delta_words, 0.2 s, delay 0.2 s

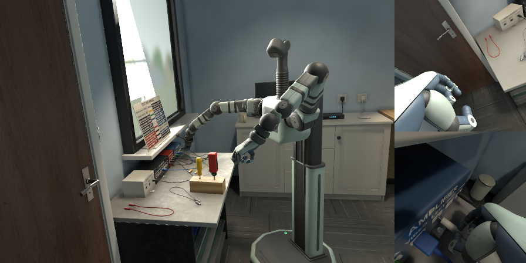R -164 700 2090, -43 90 -12, 18 21 96, 0, tips 15 31 90, 15 47 91, 5 37 55, -8 36 49. L 147 433 1088, -2 99 17, 99 0 12, 13, tips 14 -21 91, 14 -58 92, 6 -37 62, -8 -34 56. Base. Camera 739, -2 25 97, 100 8 0

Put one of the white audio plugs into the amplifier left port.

R left 4 up 1 away 1 tipaway 1 cw 1 tipleft 4t501509495i502491495m500500499r500501498 L right 0 tipaway 0 open 1t500500500i500500500m500501499r499500501 B500500500
